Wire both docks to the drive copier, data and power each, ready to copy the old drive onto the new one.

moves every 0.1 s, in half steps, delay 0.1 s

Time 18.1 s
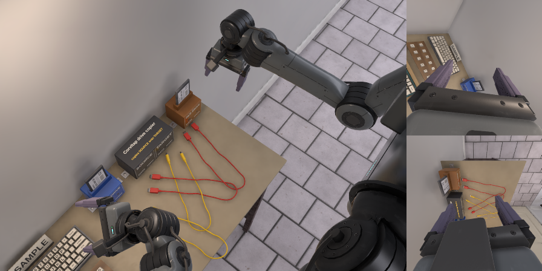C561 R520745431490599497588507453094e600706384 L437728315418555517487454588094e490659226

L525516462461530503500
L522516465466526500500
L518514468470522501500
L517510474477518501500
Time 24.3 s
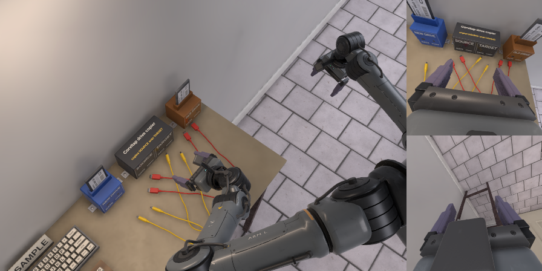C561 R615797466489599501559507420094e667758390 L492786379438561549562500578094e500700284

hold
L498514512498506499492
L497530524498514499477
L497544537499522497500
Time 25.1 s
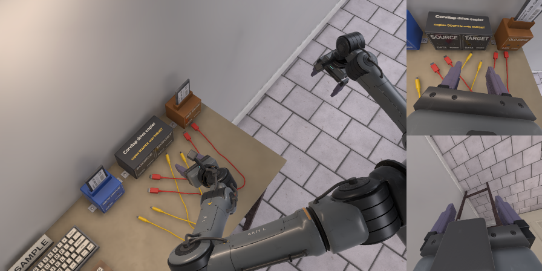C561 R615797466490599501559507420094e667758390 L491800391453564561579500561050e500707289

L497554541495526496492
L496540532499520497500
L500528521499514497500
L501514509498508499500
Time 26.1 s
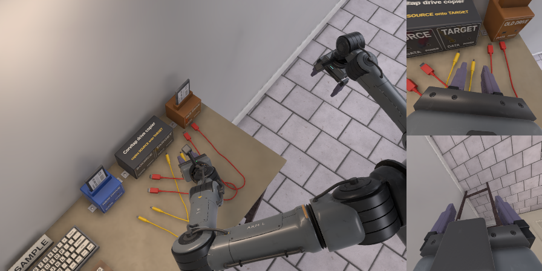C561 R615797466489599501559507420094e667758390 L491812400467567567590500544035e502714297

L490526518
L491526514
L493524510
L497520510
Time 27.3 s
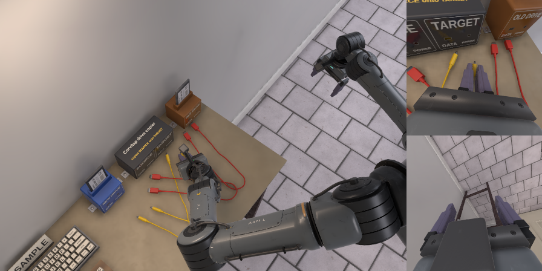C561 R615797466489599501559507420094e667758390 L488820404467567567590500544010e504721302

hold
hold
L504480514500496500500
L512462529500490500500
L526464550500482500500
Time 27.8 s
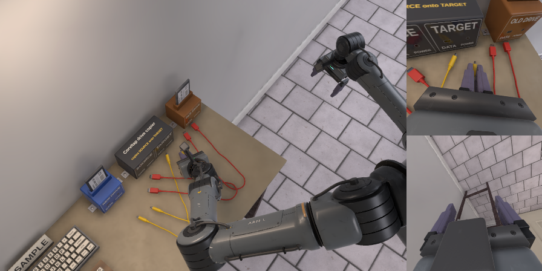C561 R615797466489599501559507420094e667758390 L489817406466567566589500546009e504720302

L538478566500476500500e510522549
L545488575500474500500
L544492575500474500500
L542496572500474500500
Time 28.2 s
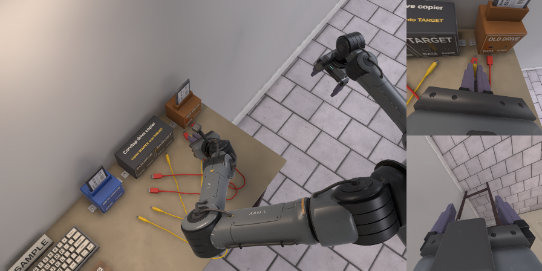C561 R615797466490599501559507420094e667758390 L497812421455567559579500561009e506725312

L545498571500474500500
L543496570500474500500
L535496563500478500500
L510498547500486500500
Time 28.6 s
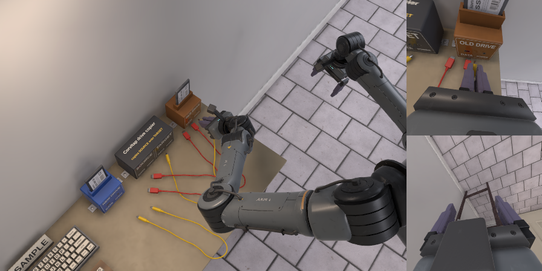C561 R615797466490599502559507420094e667758390 L506811436444567549566500575010e515734329

L491498529
L488498513500498500500
hold
L500502500
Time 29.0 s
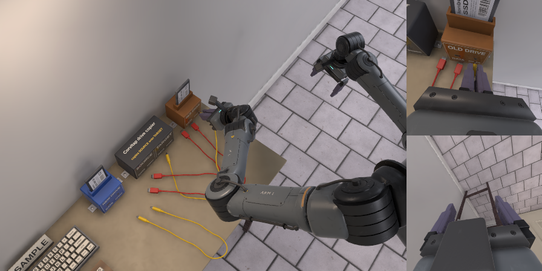C561 R615797466489599501559507420094e667758390 L506811442442567546562500578009e520736336

hold
hold
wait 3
L497500501
L494500505
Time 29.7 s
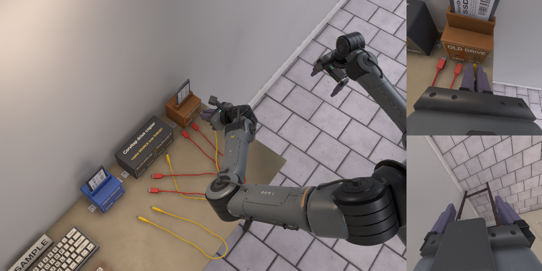C561 R615797466489599501559507420094e667758390 L506811442442567546562500578009e520736336

L494498506
L494498506
L494500506
L491498508
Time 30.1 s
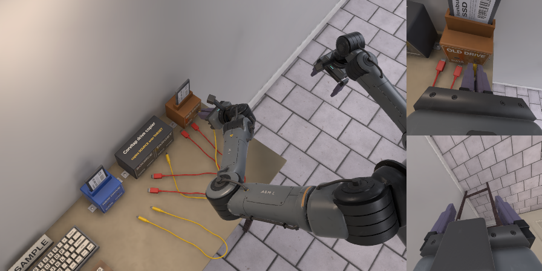C561 R615797466489599501559507420094e667758390 L504811443442567546562500578009e520736337

L486496510
L481494515
L473490521
L469486524
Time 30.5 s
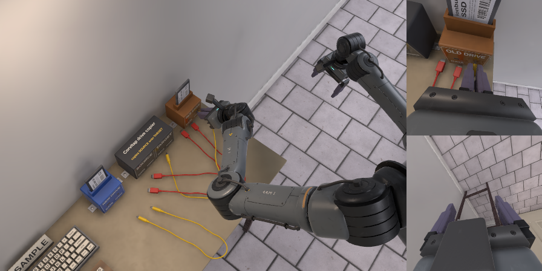C561 R615797465490599501559507420094e667758390 L503812444443568545562501578010e521736338

L472486523
L474486521
L484490512
L494496505
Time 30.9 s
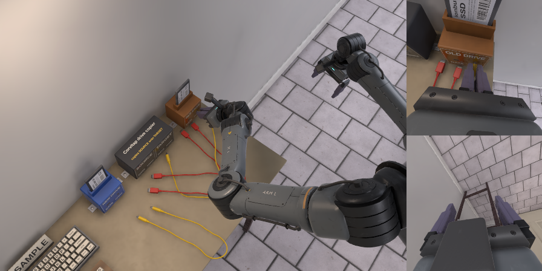C561 R616798465490599501559507420094e667758390 L503812444443569545562501578010e521736339

L497496503
hold
hold
hold
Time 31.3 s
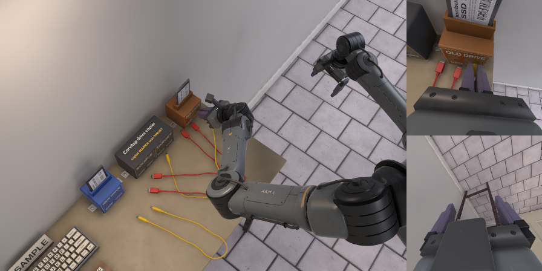C561 R615797466490599501559507420094e667758390 L503812444442568546562500578009e521736338

L488494511
L480490517
L472486523
L466482527
L464482527
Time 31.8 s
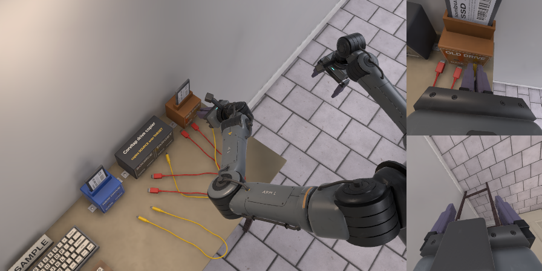C561 R616798465490599501559507420094e667758390 L503812444443569545562501578010e521736339

L473484521
L486490510
L499496502
L503498499
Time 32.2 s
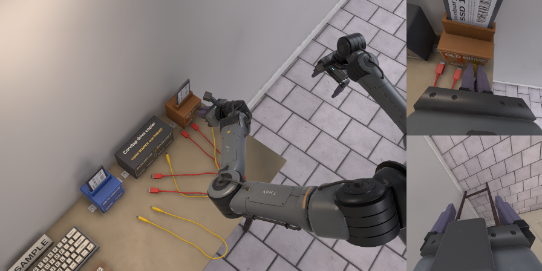C561 R616797465490599501559507420094e667758390 L502811444443569545562501578009e521736339

hold
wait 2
L500500500500500500526
hold
L500500500
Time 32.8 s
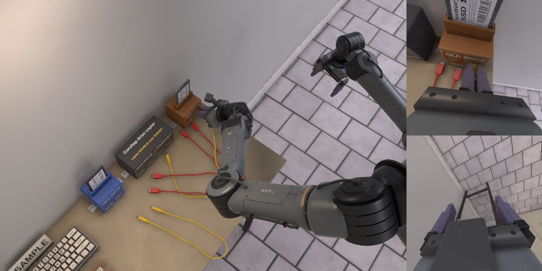C561 R615797466489599501559507420094e667758390 L502811444442567546562500578009e521736338

hold
hold
hold
hold
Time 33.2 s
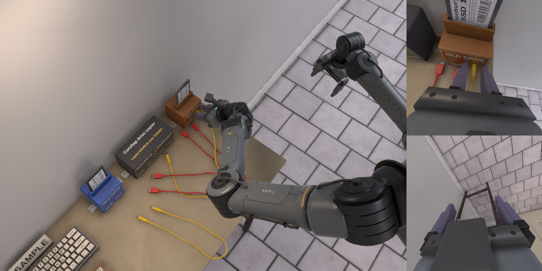C561 R615797466489599501559507420094e667758390 L502811444442567546562500578036e521736338

hold
hold
L509480492
L517466480500504500500
L504486459500514500500
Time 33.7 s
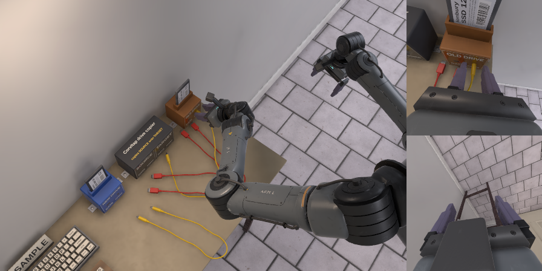C561 R615797466489599501559507420094e667758390 L504808443442567547563500578035e520735337

L489514442501522503500
L483526447501520503500
R500500500 L486524464502514501500
L494512486502508501500
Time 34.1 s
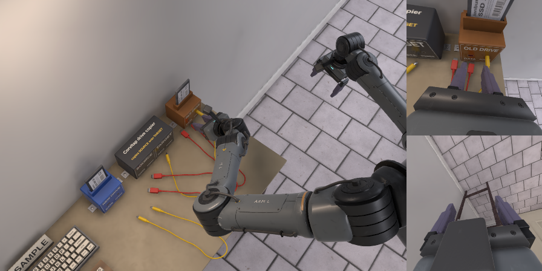C561 R615797466489599501559507420094e667758390 L502811432448566554572500569035e513731326

hold
hold
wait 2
L497500501
hold
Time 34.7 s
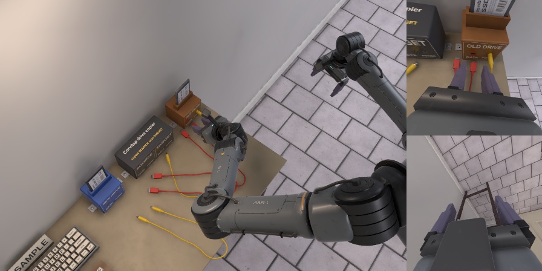C561 R615797466489599501559507420094e667758390 L501812431449565556574500567035e512731324

hold
hold
L494510506
L489522513
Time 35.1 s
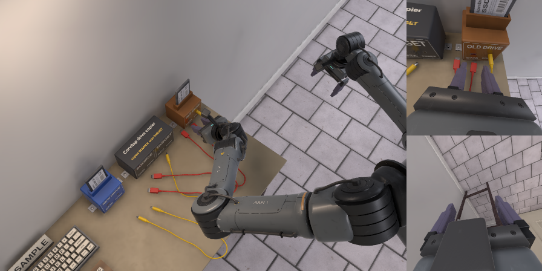C561 R615797466489599501559507420094e667758390 L501812432449566556574500567035e512731324

L489526515
L490526512
L491524508
L494520506
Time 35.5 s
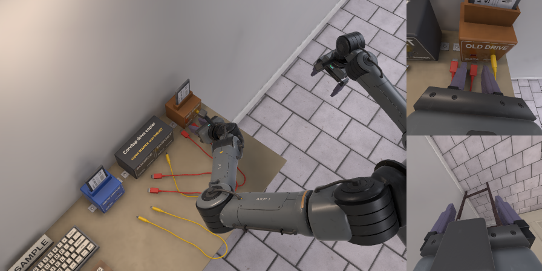C561 R615797466490599501559507420094e667758390 L498818435449565556574500567035e514733328

L497510503
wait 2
L498500499500500500465
hold
L500500500
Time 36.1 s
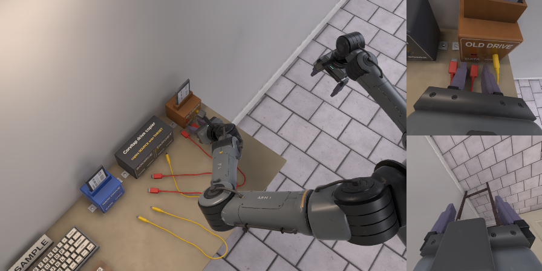C561 R615797466489599501559507420094e667758390 L498820435449565556574500567035e516734330

hold
hold
hold
hold
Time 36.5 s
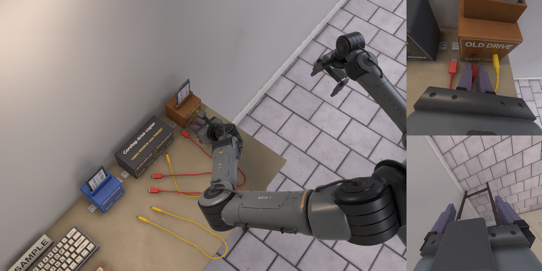C561 R615797466489599501559507420094e667758390 L498820435449565556574500567016e516734330

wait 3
L509486492
L517472485500496500500
L518466483500490500500
L514466483500484500500
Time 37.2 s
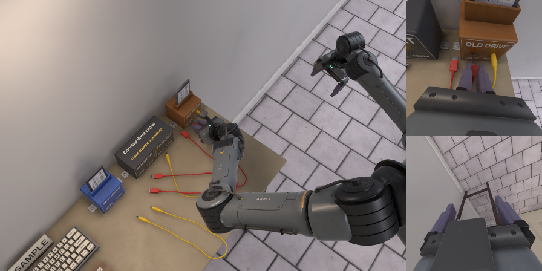C561 R615797466489599501559507420094e667758390 L500817434449566555573500568016e514733327

L502476492500480500500
L491488503498482499500
L486496510498490499500
L484498512500496500500
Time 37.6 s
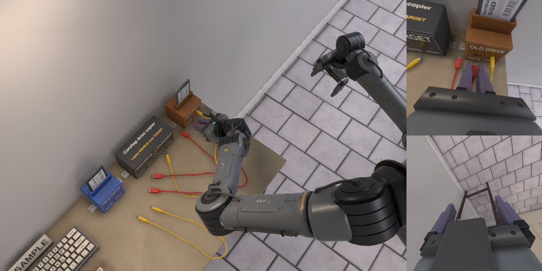C561 R615797466489599501559507420094e667758390 L500811432442566548564500577016e514733327

L487500507
L497500503
hold
hold
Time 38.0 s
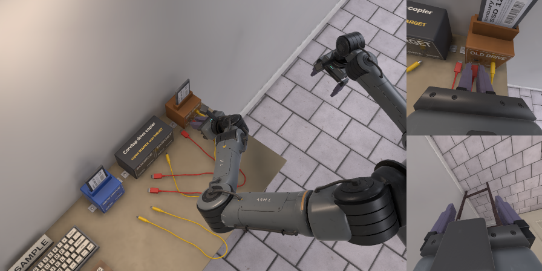C561 R615797466489599501559507420094e667758390 L498811433441566547562500578016e515734329

L497500503
L496500505
L494498506
L494498506
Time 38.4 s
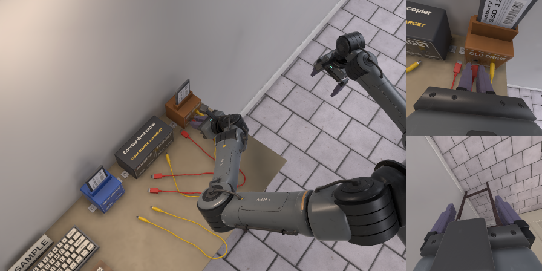C561 R615797466489599501559507420094e667758390 L498811434441566547562500578016e515734329

L492500506
L489498507
L484496510
L478494516
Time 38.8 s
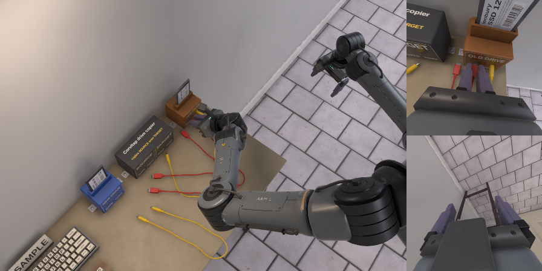C561 R615797466490599501559507420094e667758390 L497811435441566547563500578016e515734330

L472490523
L467488525
L466486527
L475488519
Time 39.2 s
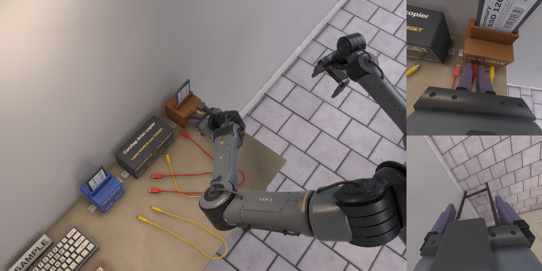C561 R616798465490599501559507420094e667758390 L495811436442568546563501578016e516733331

L486492510
L497498501
L500500500
L500500500
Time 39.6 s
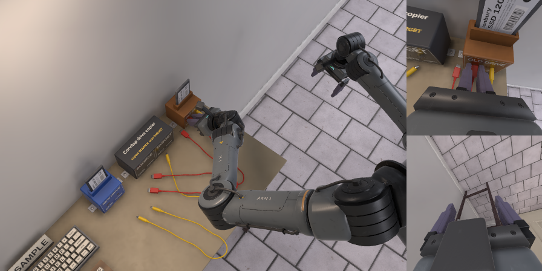C561 R615797466490599501559507420094e667758390 L495811436442567546563500578016e516734331

hold
hold
L500500500500500500519
L499500502
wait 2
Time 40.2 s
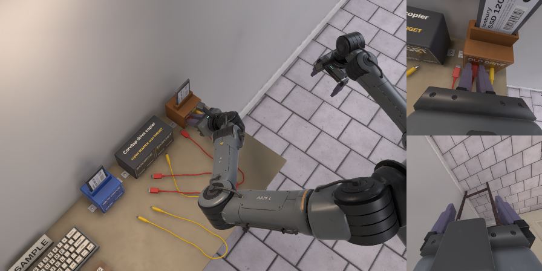C561 R615797466489599501559507420094e667758390 L495811436441566547563500578016e516733331

hold
hold
hold
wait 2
L509480490
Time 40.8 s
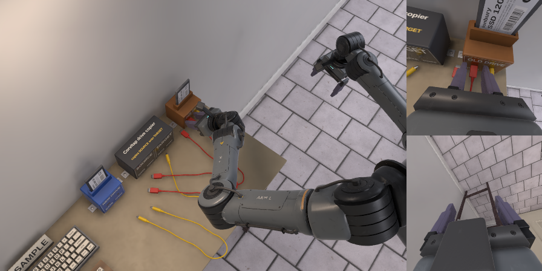C561 R615797466489599501559507420094e667758390 L495811436441566547563500578035e516733331

L516462476
L502464448500496500500
L482478423500494500500
L468492408500494500500
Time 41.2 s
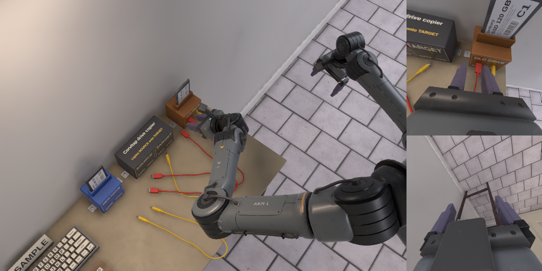C561 R615797466489599501559507420094e667758390 L496804428441566546561500579035e512731324

L461500406500492500500
L459502405500492500500
L457502405500492500500
L455502402498492499500
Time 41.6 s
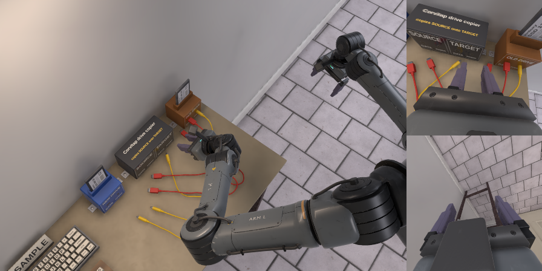C561 R615797466489599501559507420094e667758390 L488804407438566543557500582035e506724308

L457504403498492499500
L457504403500492500500
L459504405500492500500
L459504403500492500500
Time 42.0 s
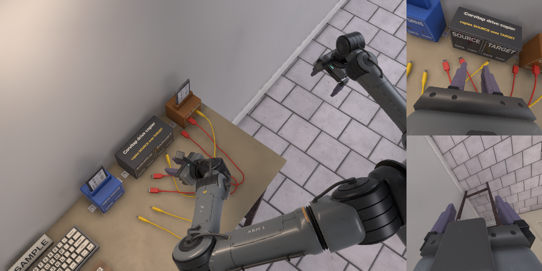C561 R615797466489599501559507420094e667758390 L478805385436566538551500586035e502715294

L457506403501492498500
L459510405501492498500
L460516408498492499500
L461524410498492499500
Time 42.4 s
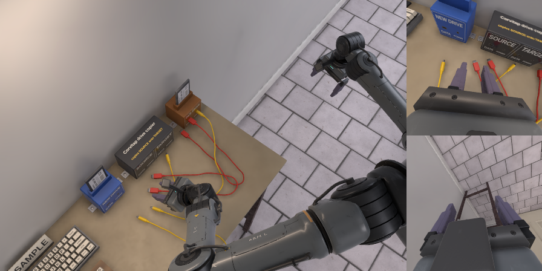C561 R615797466489599501559507420094e667758390 L468806364434567534546500589035e501705284

L463526417500492500500
L470520434500494500500
L480512456500496500500
L490506480
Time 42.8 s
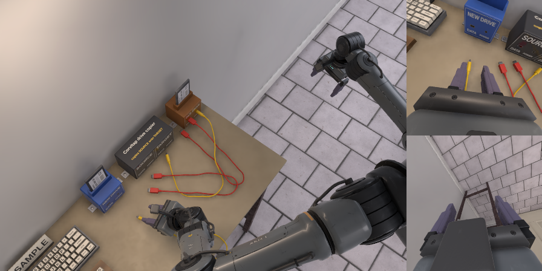C561 R615797466489599501559507420094e667758390 L461811348433567531542500591035e501700280

L497502495
hold
hold
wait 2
L492512504
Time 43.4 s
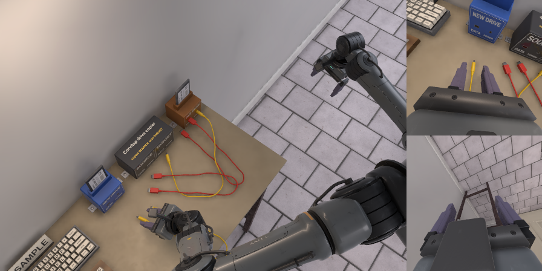C561 R615797466489599501559507420094e667758390 L460812346433567531541500591035e501700279

L484522505
L483526507
L485526508
L487524507
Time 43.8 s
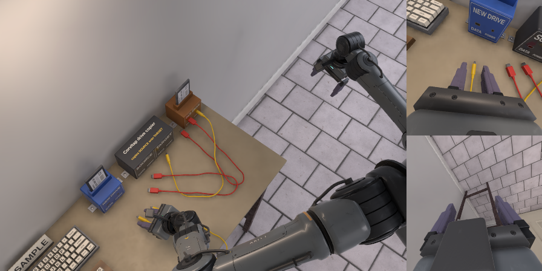C561 R615797466489599501559507420094e667758390 L457816347433567531541500591035e502704281

L492518506
L495510503
hold
hold
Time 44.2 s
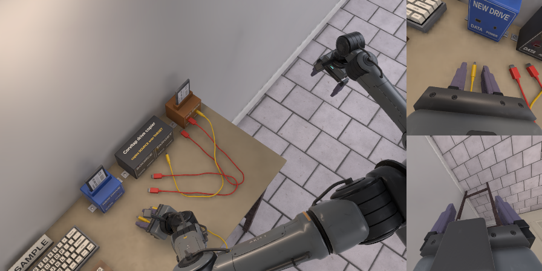C561 R615797466489599501559507420094e667758390 L456820348433567531541500591035e503708283

L500498500500500500465
hold
hold
hold
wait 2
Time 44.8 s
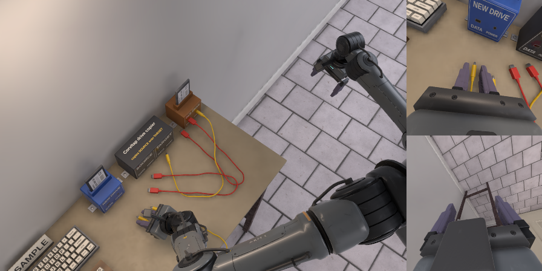C561 R615797466489599501559507420094e667758390 L456820348433567531541500591018e502707283

hold
hold
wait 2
L494478505500502500500
L485458514500508500500
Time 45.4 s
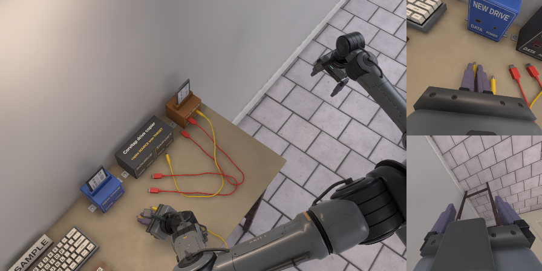C561 R615797466490599501559507420094e667758390 L456818349433567531542500591009e502706282

L466462529500518500500
L455476542500526500500
L454484546500528500500
L457490543500526500500
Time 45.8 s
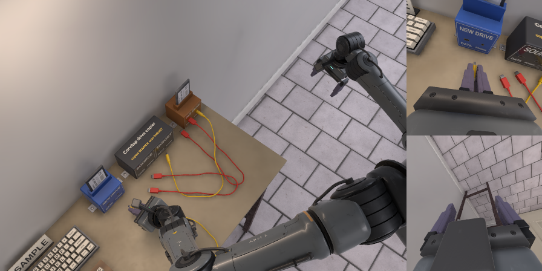C561 R615797466489599501559507420094e667758390 L448812356438567540554500584009e501703282

L464496533500516500500
L474500521
L486500510
hold
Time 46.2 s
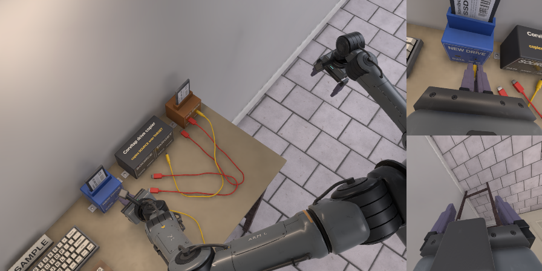C561 R615797466489599501559507420094e667758390 L441811362442567546562500578009e501705285

L500498500
hold
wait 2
L499502502
L496502505
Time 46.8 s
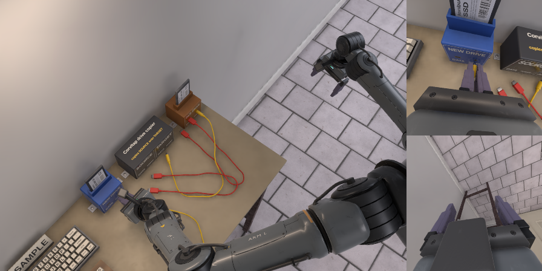C561 R615797466489599501559507420094e667758390 L441811362442567546562500578009e501705285

L496500507
L494498506
L492498506
L489498507
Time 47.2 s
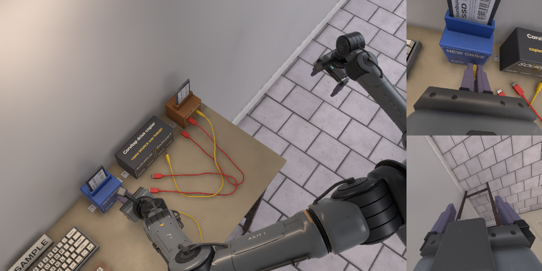C561 R615797466489599501559507420094e667758390 L440811363442567546562500578009e501706286

L484496512500500500500
L476492517
L467488523
L464484528
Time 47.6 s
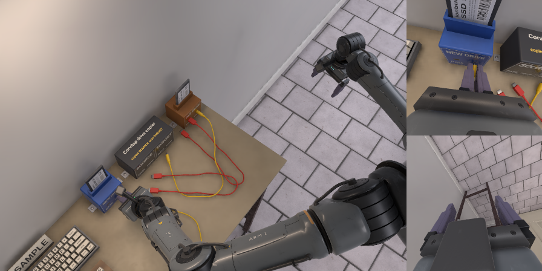C561 R615797465490599501559507420094e667758390 L439811364443569545563500578009e501706287

L464482527
L469482524
L486488510
L498494499
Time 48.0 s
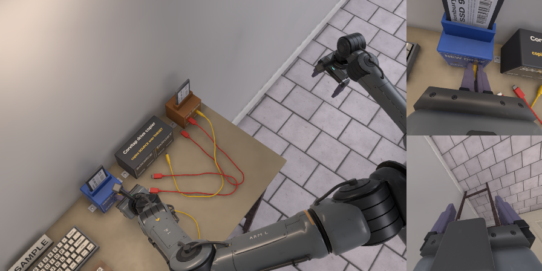C561 R616798465490599501559507420094e667758390 L438811365445571544563500578009e500706288

L503496499
hold
hold
L499498502502500501526
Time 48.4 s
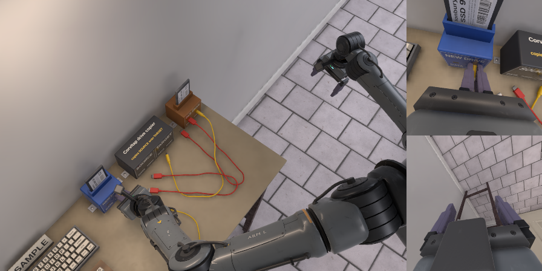C561 R615797466489599501559507420094e667758390 L438811365442568546562500578009e501707287

hold
L497498501
hold
hold
hold
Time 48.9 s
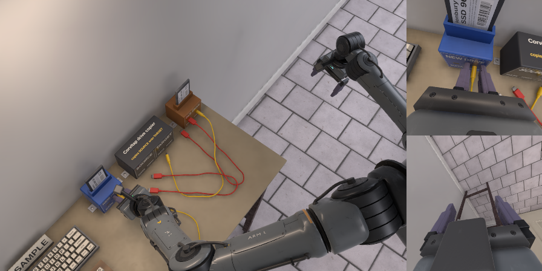C561 R615797466489599501559507420094e667758390 L437811365442567546562500578030e501707287

hold
L502502501
hold
hold
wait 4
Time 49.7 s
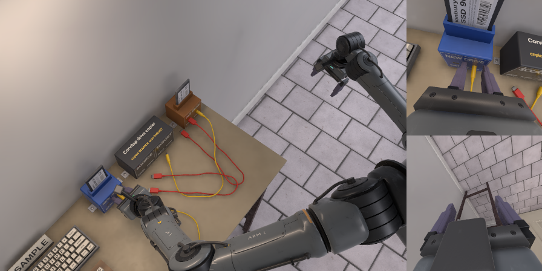C561 R615797466489599501559507420094e667758390 L438811365442567546562500578035e501707287

L511482491
L524464483500498500500
L538466479498488499500
L552478483498476499500
